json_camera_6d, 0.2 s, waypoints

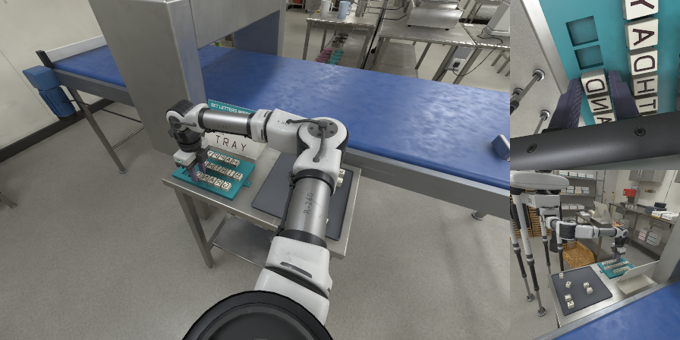R -191 13 723, -1 70 72, 43 -64 63, 33. Base. Head 2 46. Camera 559, 0 -70 -72
{"arm": {"position": [-0.191, 0.013, 0.723], "rotation": [-0.902, -0.313, 0.297, 0.432, -0.644, 0.632], "gripper": 0.033}, "base": [0.000, 0.000, 0.000], "head": [0.031, 0.799]}

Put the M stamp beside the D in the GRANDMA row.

{"arm": {"position": [-0.187, 0.005, 0.713], "rotation": [-0.898, -0.324, 0.298, 0.440, -0.647, 0.622], "gripper": 0.033}, "base": [0.000, 0.000, 0.000], "head": [0.031, 0.799]}
